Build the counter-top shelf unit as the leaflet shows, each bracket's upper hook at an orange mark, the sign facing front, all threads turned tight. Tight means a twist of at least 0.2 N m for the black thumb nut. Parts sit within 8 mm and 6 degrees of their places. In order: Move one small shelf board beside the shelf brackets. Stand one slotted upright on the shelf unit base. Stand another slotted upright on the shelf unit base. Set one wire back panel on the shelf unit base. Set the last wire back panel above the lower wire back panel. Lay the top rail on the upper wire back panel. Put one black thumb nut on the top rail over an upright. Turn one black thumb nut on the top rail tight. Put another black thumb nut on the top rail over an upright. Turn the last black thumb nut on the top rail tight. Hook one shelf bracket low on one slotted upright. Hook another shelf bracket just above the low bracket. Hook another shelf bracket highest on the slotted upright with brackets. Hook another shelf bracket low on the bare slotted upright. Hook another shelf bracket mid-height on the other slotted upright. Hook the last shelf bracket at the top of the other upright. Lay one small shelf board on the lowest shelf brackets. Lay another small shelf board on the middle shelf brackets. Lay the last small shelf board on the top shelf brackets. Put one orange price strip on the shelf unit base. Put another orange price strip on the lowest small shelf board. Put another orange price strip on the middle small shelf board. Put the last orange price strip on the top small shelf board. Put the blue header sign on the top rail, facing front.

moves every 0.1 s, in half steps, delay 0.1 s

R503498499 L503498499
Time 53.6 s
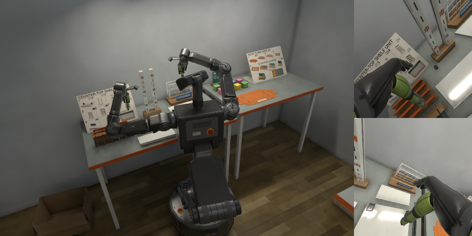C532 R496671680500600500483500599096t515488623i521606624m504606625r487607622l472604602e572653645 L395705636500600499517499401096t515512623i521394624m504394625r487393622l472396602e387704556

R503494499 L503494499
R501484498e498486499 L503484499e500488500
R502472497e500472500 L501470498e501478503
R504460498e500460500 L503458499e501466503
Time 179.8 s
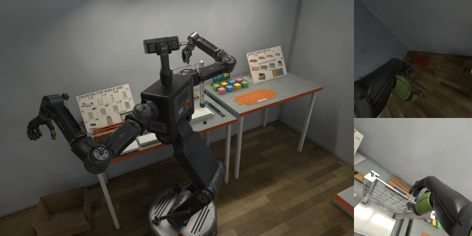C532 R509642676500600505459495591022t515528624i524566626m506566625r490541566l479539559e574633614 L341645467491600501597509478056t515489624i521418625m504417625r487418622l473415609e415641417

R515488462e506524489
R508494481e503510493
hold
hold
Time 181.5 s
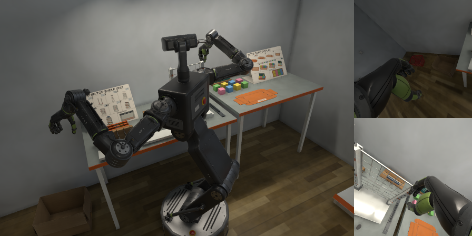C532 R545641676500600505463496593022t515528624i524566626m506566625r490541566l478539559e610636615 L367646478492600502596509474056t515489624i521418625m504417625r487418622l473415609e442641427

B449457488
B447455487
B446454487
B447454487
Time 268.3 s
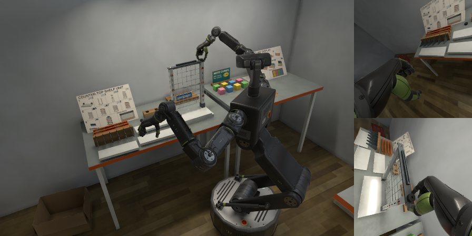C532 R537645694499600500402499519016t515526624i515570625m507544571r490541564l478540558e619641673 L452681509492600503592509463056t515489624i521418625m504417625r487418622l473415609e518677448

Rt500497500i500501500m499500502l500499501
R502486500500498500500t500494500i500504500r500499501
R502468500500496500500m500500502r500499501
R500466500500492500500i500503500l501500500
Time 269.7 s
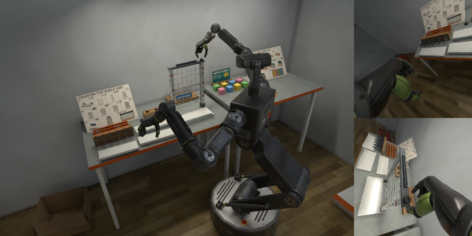C532 R536640694499600500400499510028t515518625i516577626m506543577r490540566l479539560e615638671 L452681509492600503592509463056t515489624i521418625m504417625r487418622l473415609e518677448

Rt500475500i506526500m498528544
Rt500473498i506525498m500551545
Ri506518497m501558527
Rm502536507
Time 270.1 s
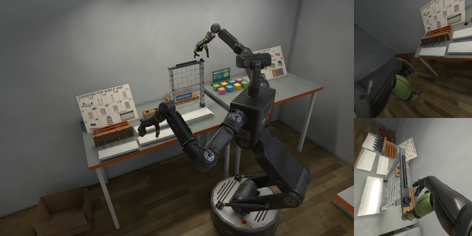C532 R536640694499600500400499510090t515491624i522603625m505588626r490540566l479539560e615638671 L452681509492600503592509463056t515489624i521418625m504417625r487418622l473415609e518677448

Rt500497499m501518499
hold
hold
Rt500502501i500499501m500498501
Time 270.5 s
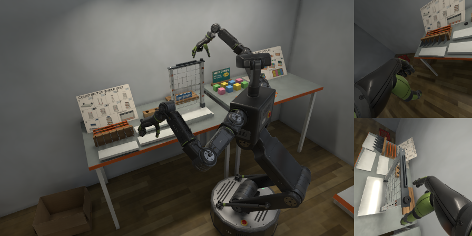C532 R536640694499600500400499510096t515488623i523606624m506606625r490540566l479539560e615638671 L452681509492600503592509463056t515489624i521418625m504417625r487418622l473415609e518677448

Rt500517501i500485501m500487500
Rt500516501
Rt500513501m500488500
Ri501491499m500488500
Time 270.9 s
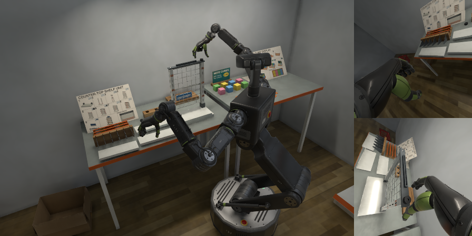C532 R536640694499600500400499510072t515504627i523591625m506592625r490540566l479539560e615638671 L452681509492600503592509463056t515489624i521418625m504417625r487418622l473415609e518677448

Rt500506499i500488500m500488500
Rt500500498i500487500m500488500
Rt500505499i500489500m500489500
Rt500509499i500495500m500495500
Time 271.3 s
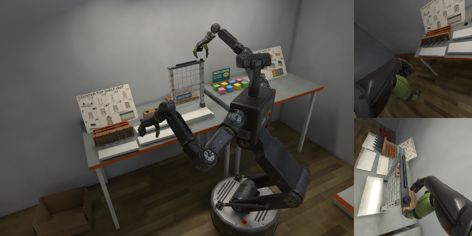C532 R536640694499600500400499510056t515507625i523577625m506579625r490540566l479539560e615638671 L452681509492600503592509463056t515489624i521418625m504417625r487418622l473415609e518677448

Ri500497500m500496500
Rt500499500m500499500
Rt500502500i500497500m500496500r500500499l500500499
Rt500504500i500499500m500499500r501500500l500500499
Rr500500501l500500501
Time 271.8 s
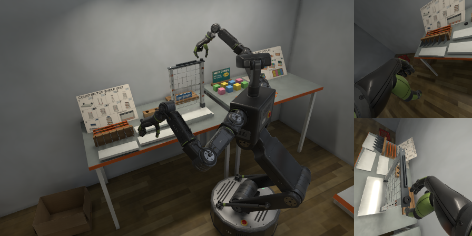C532 R536640694499600500400499510044t515515624i524573625m506573625r490540565l479539559e615638671 L452681509492600503592509463056t515489624i521418625m504417625r487418622l473415609e518677448

Rt500501500r500500501l500500501
Rt500504500i500498500m500498500r500500499l501500500
Rt500502500i500501500m500501500r500500499l500500499
Rm500501500
Rm500501500r500500501
Rl500500501
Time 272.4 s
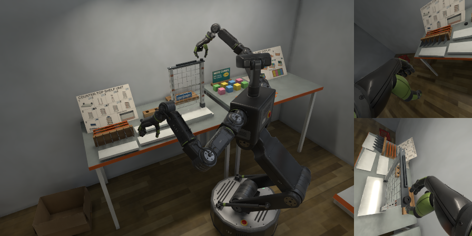C532 R536640694499600500400499510040t515519624i524574625m506575625r490540566l479539559e615638671 L452681509492600503592509463056t515489624i521418625m504417625r487418622l473415609e518677448

R502504500
R502514500
R502520500
R504520502
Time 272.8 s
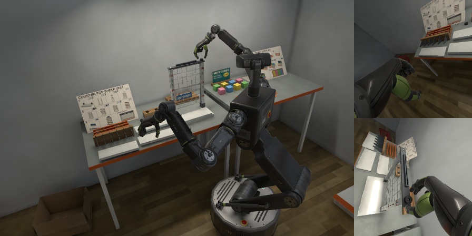C532 R536643694499600500400499510040t515519624i524574625m506574625r490540566l479539560e616640672 L452681509492600503592509463056t515489624i521418625m504417625r487418622l473415609e518677448

R504516500
hold
hold
hold
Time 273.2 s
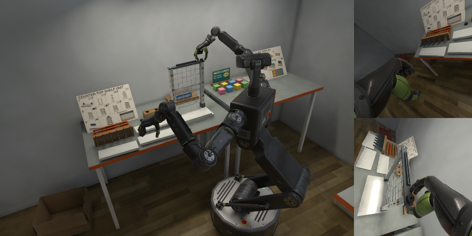C532 R536645694499600500400499510040t515519624i524574625m506574625r490540567l479539560e617642673 L452681509492600503592509463056t515489624i521418625m504417625r487418622l473415609e518677448

hold
Rt500505500i500495500m500495500
hold
Ri500495500m500495500
Rt500504500i500495500m500495500
Rt500504500i500495500m500495500
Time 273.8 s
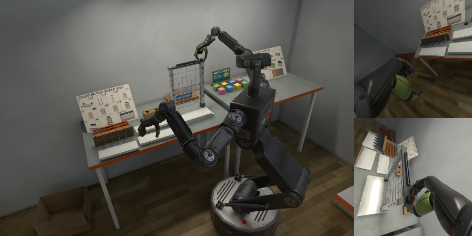C532 R536645694499600500400499510030t515524624i524569625m506569625r490540567l479539560e617642673 L452681509492600503592509463056t515489624i521418625m504417625r487418622l473415609e518677448

Ri500495500m500495500
Rt500504500i500495500m500495500
Rt500504500i500495500m500495500
Rt500501500i500500499m500495500
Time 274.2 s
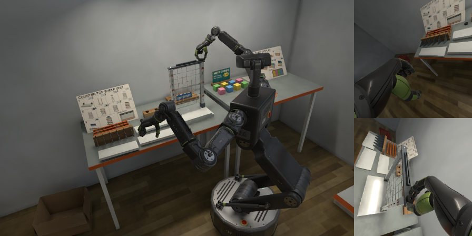C532 R536645694499600500400499510020t515528625i524564626m506562625r490540567l479539560e617642673 L452681509492600503592509463056t515489624i521418625m504417625r487418622l473415609e518677448

Rt500499500i500501500m500495500
Rt500507499i499495499m500497499r500500499l500500499
Rt501519495i499489498m500493497r500500497l501500498
Rt501520494i499489497m500494496l501500497
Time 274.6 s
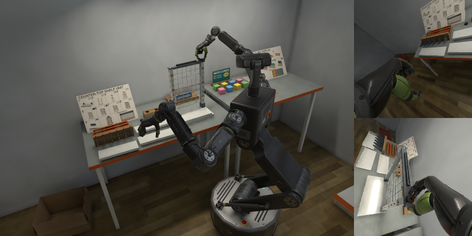C532 R536644694499600500400499510019t515528625i524563626m506560626r490540566l478539560e617642673 L452681509492600503592509463056t515489624i521418625m504417625r487418622l473415609e518677448

Rt502522493i498489497m500492496r500500497
Rt502522492i498488496m499491495r500500497l501500497
Rr500500497
Rt502522492i498487495r500500497l501500498
R502498500500504500500t502523492r500500497l500500498
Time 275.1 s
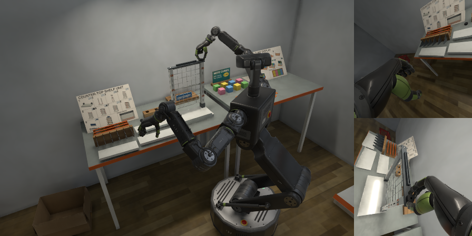C532 R536645694499600500401499510016t515530624i524563626m506559625r491540561l480539555e617642673 L452681509492600503592509463056t515489624i521418625m504417625r487418622l473415609e518677448

R502498500500514500500i497487495m500491496l500500498
R502498500500522500500t503524492r500501497l500500498
R502498502500526500500t504525491i497486495m500490495l500501498
R502498500500528500500e512488496
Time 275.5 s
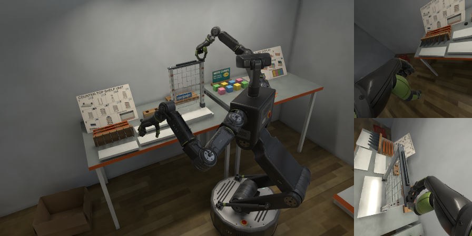C532 R536645694499600500403499524016t513530624i524562625m506560625r491540558l479539553e619641673 L452681509492600503592509463056t515489624i521418625m504417625r487418622l473415609e518677448

R502498500500528500500t505521493i498488496m500491496r499501499
R504498500500528500500t507524491i498487496m500489495r499501499l500501499
R504498500500528500500t508527489i498486495m500488494
R502498500500528500500t508530488i498485495m499486494r500501499l500501499
